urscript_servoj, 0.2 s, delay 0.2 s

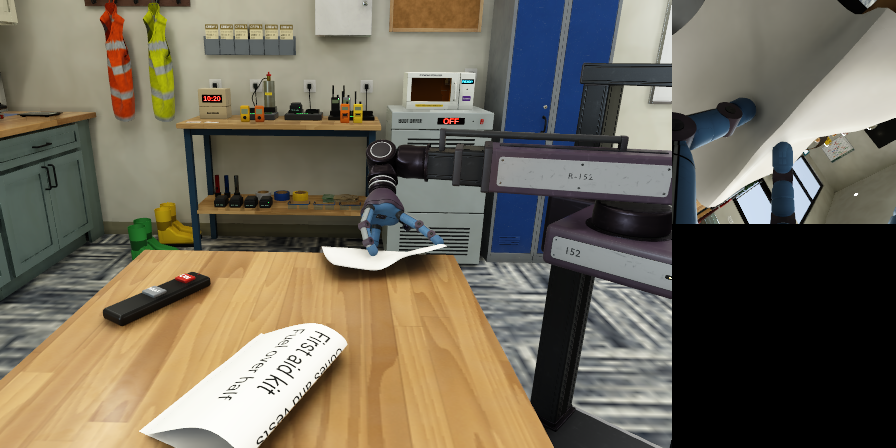R joints 59 39 39 52 -100 -114, 457 -312 899, 58 54 -61, 23 61 76, 96, tips 0 -34 146, 97 56 127, -20 10 145. Torso joints 570. Camera 1149 288 1260, -65 -69 -31, -73 68 1
servoj([1.0343, 0.039, 0.039, 0.9010, -1.7413, -1.9916])
rq_move(83)
set_thumb([0.000, -0.034, 0.146])
set_index([0.097, 0.056, 0.127])
set_middle([-0.020, 0.010, 0.145])
set_torso([0.570])

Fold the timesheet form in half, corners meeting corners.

servoj([1.0332, 0.040, 0.039, 0.8966, -1.7415, -1.9882])
rq_move(110)
set_middle([-0.014, 0.004, 0.147])
